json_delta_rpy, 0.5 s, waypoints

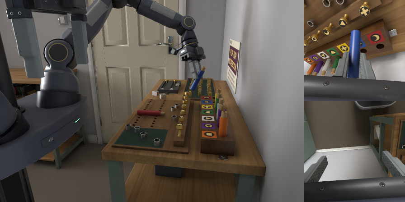R 377 -251 1091, 0 0 -100, 0 100 0, 110. L 580 344 945, 26 -36 -89, 60 79 -14, 20. Base. Camera 589 -552 1136, -21 92 -32, 98 21 -3

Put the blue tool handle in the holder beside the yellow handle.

{"right": {"position": {"x": 0.3, "y": 0.4, "z": 0.0}, "rotation": {"roll": 0.0, "pitch": 0.1, "yaw": 0.0}}, "left": {"position": {"x": 70.5, "y": -27.3, "z": -19.0}, "rotation": {"roll": -8.9, "pitch": -23.1, "yaw": -8.5}, "grip": 0.09}}
